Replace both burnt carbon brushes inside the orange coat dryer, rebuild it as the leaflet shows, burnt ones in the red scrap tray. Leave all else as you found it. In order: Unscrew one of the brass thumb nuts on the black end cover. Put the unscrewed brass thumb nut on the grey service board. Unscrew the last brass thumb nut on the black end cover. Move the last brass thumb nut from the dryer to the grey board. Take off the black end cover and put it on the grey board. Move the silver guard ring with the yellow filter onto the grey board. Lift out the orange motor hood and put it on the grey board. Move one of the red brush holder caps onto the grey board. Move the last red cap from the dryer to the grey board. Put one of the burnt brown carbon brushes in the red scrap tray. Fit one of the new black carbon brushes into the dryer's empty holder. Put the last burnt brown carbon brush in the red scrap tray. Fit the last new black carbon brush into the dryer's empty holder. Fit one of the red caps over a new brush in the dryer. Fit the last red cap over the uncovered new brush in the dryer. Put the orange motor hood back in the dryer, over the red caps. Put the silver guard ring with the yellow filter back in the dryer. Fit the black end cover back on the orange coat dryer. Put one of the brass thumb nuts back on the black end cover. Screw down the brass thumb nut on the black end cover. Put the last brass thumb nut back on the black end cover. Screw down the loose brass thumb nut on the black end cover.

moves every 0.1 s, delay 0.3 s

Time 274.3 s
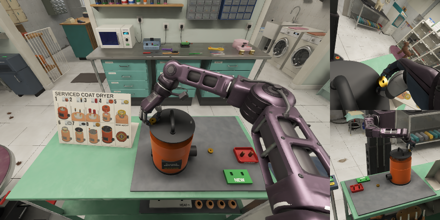C542 R487593340502600500404502474023t512521604i520556605m505556605r492534555l482533550e563550311

R498499498500550501500t505523491i498485495m499486494l501500498
R499499497500549501500t505524491m499487495r500500498
R499499498501551500500t506524491r500500498l500500498
R498499498501554500500r500500498l500500498
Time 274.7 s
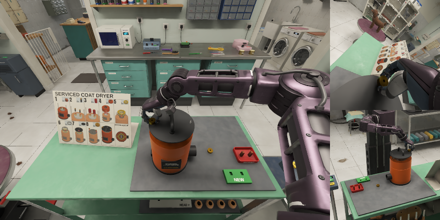C542 R487593340502600499410502545019t511524604i520555605m505554605r492534552l483533548e569537307

R498499498501558500500
R498499498501560500500t505522492i498486496m501489496r500500498l500500498e453478505
R497499498501561499500t505520493i498487496m501490496r499500498l500501498e437461497
R498499498501561499500t504519493i498488496m500491496e425453487
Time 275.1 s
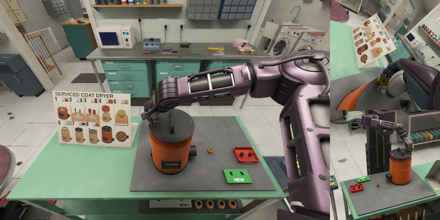C542 R487593340501600498462502593018t512524604i520555605m504554605r492534550l482533545e561531308

R498499498501563499500t504517495i498489497m499491497r500501499e422460481
R498499499502563499500t503512497i499493498m500494498e433483485
R499499499501562498500t501503499i500498499m501498499r500500501e440496487
R499499499501557499500t500499500i500501500m501501500r500499501e443499484
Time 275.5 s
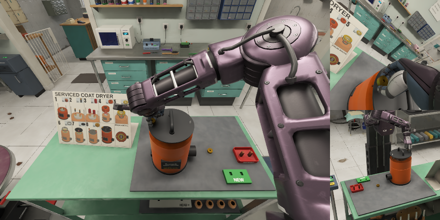C541 R487593340499600499551502586019t512523604i520556606m505554605r492534548l482534543e535516305

R498499499501537499500t500497500i500503500m500503500e460498486
Rt500496500i500505500m500505500l500500501
R500499499t501494500i499507500m499507500r500500502l500498502
Ri499505500r500501504l500499504
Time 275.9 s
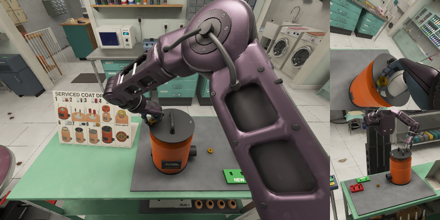C542 R487593340500600500592500538025t512521604i521558606m506558606r492534549l482534543e515515299

Rt501498500i500502500m500503500
R499499500500500500500r500500503l500500502
R500499499500495500500i500499500m500499500r500499502l500500501
R500500499500475500500r500500502l500500501e524498507
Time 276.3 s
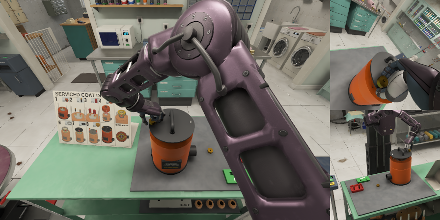C542 R487593340500600500592500538035t512516604i520563605m505564605r492534552l482533547e514515299

R500500499500453500500r500500502l500500501e545499513
R500500499500441501500l501500501
R501499499500438501500l500500502e554497507
R499499498500438500500l500500501e561508509
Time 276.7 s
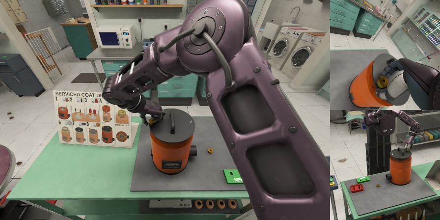C542 R487593340501600499577500564034t513516604i520563605m505563605r492534555l482533548e522514301

R499499498500438500500l500500501e567520510
R500500499500439500500
R501500500500440501500
R500500499500445500500e539511496
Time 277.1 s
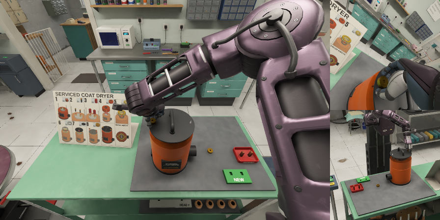C541 R487593340501600499504501600034t513516604i520563605m505563605r492534555l482533550e545517305

R499500499499452500500
R498500499499455500500
R498500501500457501500e522530506
R499499501500458501500e522549511
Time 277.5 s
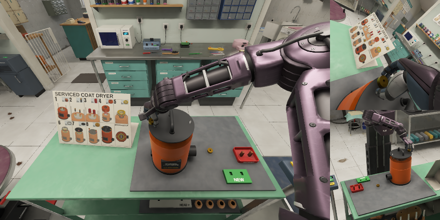C542 R487593339502600500435501576034t513516604i520563605m505563605r492534555l482532550e560521304

R500500500499455500500t500504501i500495500m500495500e515564514
R500500500499448500500
R500501500500443501500t500504500i500494500m500495500
R498500499500439501500t500506500i500495500m500495500
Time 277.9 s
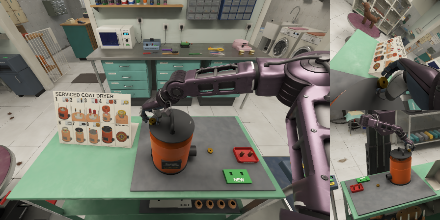C542 R487593340502600500404502527032t513517604i520561605m505562605r492534555l482532550e568538307

R498500497500456501500t500505499i500497499m500498499
R499500498500497500500t501513496i499494498m500494497r500500498l500501498
R499500499501537499500t501524492i499491497m500491496l501500498e525486491
R500499498501556499500t501527490i498490497m500490496r500500497l501500498
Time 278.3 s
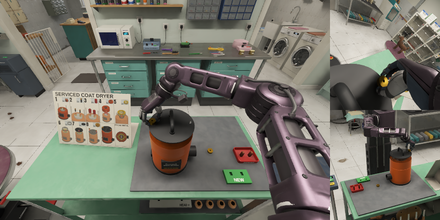C542 R487593340500600500410500457023t513521605i520556606m505556605r492534555l482532550e559551312

R499499498501557500500i498488496m499489495l501500498
R498499499501553501500t503524491m499487495r500500498
R498499499501550501500r500500498l500500498
R499499499500549500500r500500498l500500498
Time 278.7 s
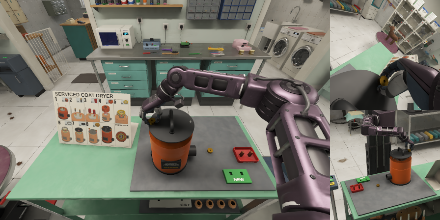C541 R487593340502600500401502514019t512524604i520555605m505556605r492534553l483533547e568544309

R499499500500551500500
R499499500500555500500r500500498l500500498
R499499500501558500500
R498499499501561500500e450474504
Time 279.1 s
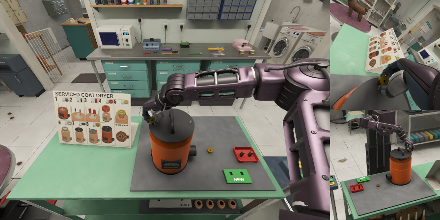C542 R487593340501600499431502573019t512524604i520555605m505556605r492533550l483533545e566533307

R499500499501561500500t503525490r499501499l500501499e436457495
R499499499500561500500e426452485
R500499499500562500500e425463481
R500499500501562500500t502517495i499492498m500492497
